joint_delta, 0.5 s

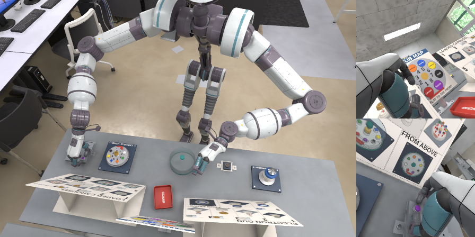R joints 77 56 -75 88 47 -46 42, 817 -371 13, 6 -1 -100, 100 4 6, 12, tips 24 35 133, 26 81 135, 9 54 93. L joints 40 64 -44 125 -28 -40 88, 701 249 175, 76 -13 -64, -63 12 -77, 14, tips 24 -34 133, 26 -83 136, 9 -54 93. Torso joints 514. Camera 1058 344 1104, -53 -26 -81, -42 91 -2

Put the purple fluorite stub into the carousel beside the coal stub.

R498499499497498502500493t500503501i501493500m500500500 L502499500499502500498501t500501500i500500500m500500500
